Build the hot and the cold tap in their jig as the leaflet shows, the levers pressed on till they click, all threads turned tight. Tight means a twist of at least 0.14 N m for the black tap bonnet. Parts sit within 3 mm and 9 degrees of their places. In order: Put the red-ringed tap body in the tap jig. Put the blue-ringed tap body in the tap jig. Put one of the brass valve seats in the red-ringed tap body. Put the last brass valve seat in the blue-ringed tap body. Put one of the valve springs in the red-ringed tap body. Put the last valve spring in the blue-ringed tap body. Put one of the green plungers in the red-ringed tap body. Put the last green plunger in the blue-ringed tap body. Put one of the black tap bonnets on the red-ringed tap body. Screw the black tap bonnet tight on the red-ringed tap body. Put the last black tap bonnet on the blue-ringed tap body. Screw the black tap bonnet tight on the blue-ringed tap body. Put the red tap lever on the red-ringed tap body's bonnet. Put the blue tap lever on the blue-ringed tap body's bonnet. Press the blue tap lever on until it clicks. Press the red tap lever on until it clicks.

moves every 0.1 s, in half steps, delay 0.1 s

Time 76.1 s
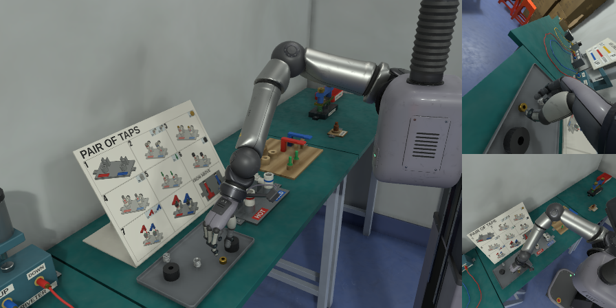C526 R490650437500600500432500427014t513521605i513558606m505536562r492534555e534559505

hold
hold
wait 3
R502514498
R502530498
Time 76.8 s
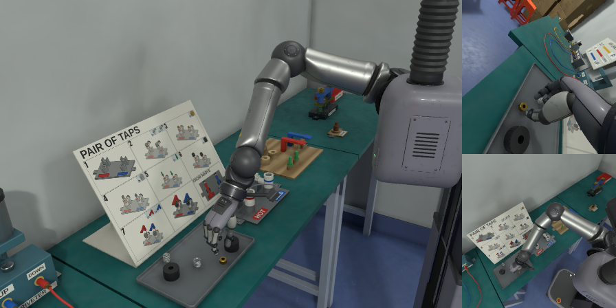C526 R490650438500600500432500427014t513521605i513558606m505536562r492534555e534559506

R502538498
R500536500
R500524500
hold
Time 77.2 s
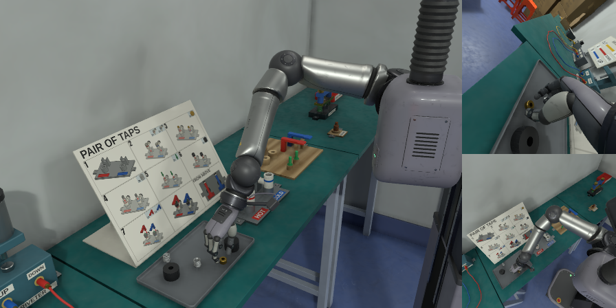C526 R491656437500600500432500427014t513521605i513558606m505536562r492534555e533564506

hold
hold
Rt500504500i500495500
Rt500505500i500494500
Rt500505500i500494500
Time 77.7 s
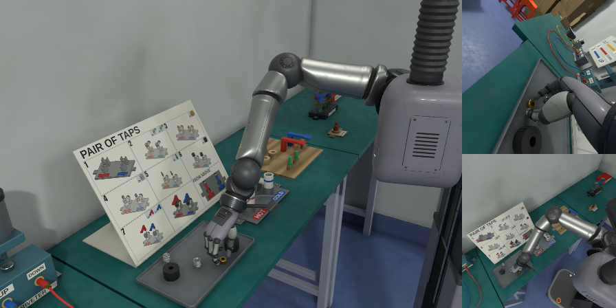C526 R490657437500600500432500427011t513522605i513556606m505536562r492534555e533566506

Rt500504500i500494500
Rt500501500i500497500
Rt500505499i501494498m500500499r500500499
R502496500t500506498i501494497m500500497r500500498
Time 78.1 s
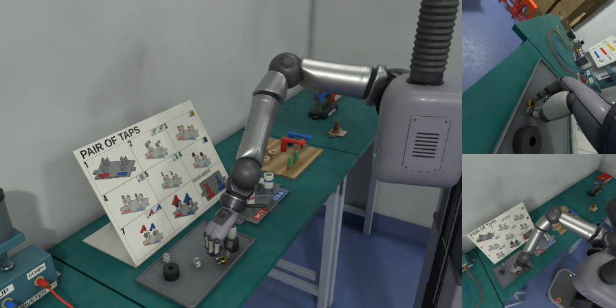C526 R491657437500600500432500427007t513524605i513552606m505537562r492534555e533566506

R502474502t500509498i501492498
R507450510t501508498m500500497r500500498
R516434533m500500497r500500498
R528434560r500500498
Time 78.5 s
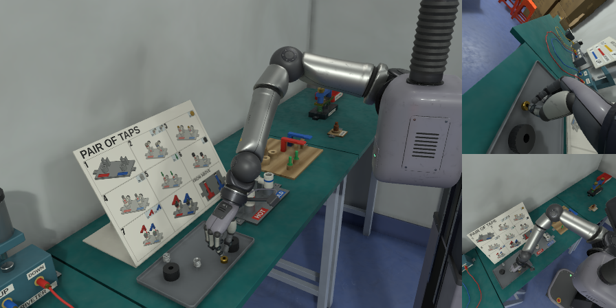C526 R491652439500600500432500427000t513532603i514544604m505537559r492534553e534562507

R538446584500500502500t500498501i500501501m500500504r500500503
R531468566t499500501i500499501
hold
Rt499502501i500497500
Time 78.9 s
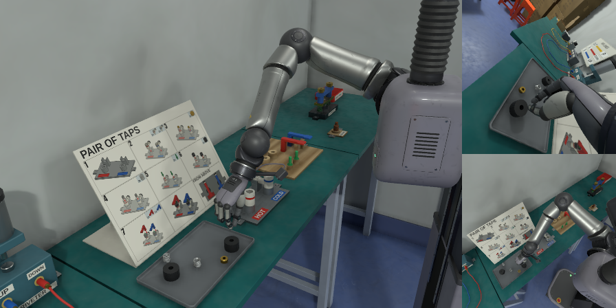C526 R496643451499600499432499427000t513531604i514544605m505536562r492534555e540553519

Rt500503501
Rt500504501
Rt500502499i500498499
Rt501507498i501493498m500500499r500500499
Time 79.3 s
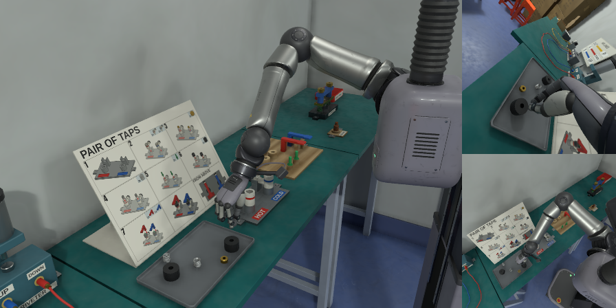C526 R496643451499600500432499427000t512533605i514543606m505537562r492534555e541552519

Rt501505498i501495498m500500498r500500498
Rt501506498i501495498m500500497r500500497
Rm500500497
Rm500500497r500500498
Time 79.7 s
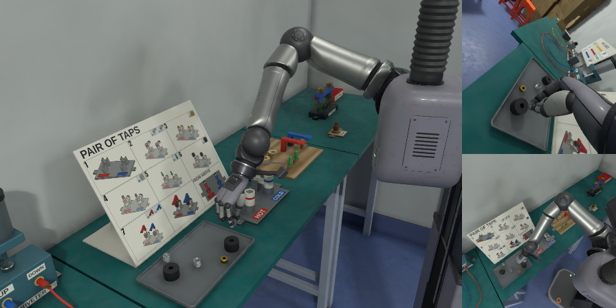C526 R496643451499600500432499427000t512534604i514543605m505537560r492534553e541552519

R500500496t501504499
R495508480t500499500i500501500m500500501r500501500
R487516463t500491500i499510501m500500503r500500502
R480524445t500487500i499515501m500500504r500500504
R478528439502500498500i498513500m500500503
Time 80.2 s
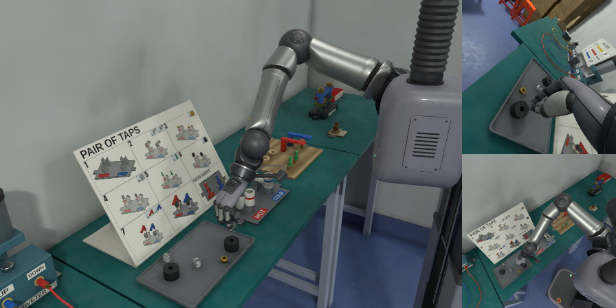C526 R495645448499600500432499427000t512532605i514545605m505537559r492534552e539554517

R480526445
R485522461i499503499
R492512478
R497504492i500501500
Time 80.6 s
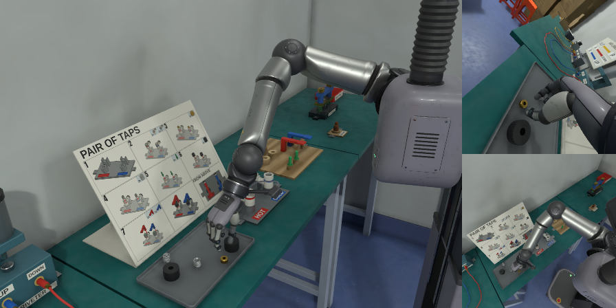C526 R492650439500600500432501427013t512521605i512557605m505537562r492534556e535558507

hold
hold
hold
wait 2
R500514500
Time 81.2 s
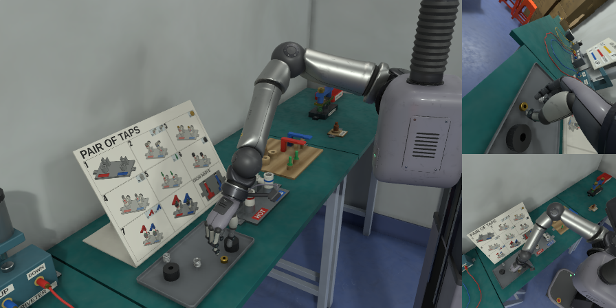C526 R491650438500600500432500427014t513521605i512558605m505537562r492534556e534559507

R500530500
R500538498
R500536498
R502524498
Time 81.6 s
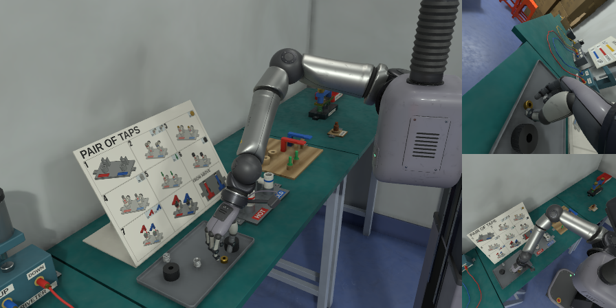C526 R491655438500600500432500427014t513521605i512558605m505537562r492534556e533563507

hold
R502502500
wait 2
Rt500506500i500495500
hold
